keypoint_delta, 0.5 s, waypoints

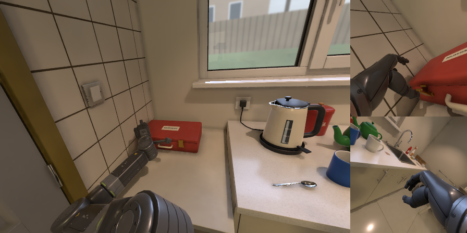R 456 343 -65, 40 90 15, 85 -43 31, 20, tips 15 29 124, 23 64 125, 6 65 125, -10 40 66, -21 39 60. L -206 408 711, -27 61 75, 20 79 -58, 96, tips 16 8 123, 23 -104 125, 6 -106 125, -10 -40 66, -22 -39 59. Base. Head 76 23. Camera 1367, -3 41 91, 100 8 0

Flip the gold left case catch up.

R500500500503498501496502499t500500500i500500500m500500500r500500500l500500500 L503492510499497503501504498t500499500i500499500m500500500r500500500l500500500 B500500500
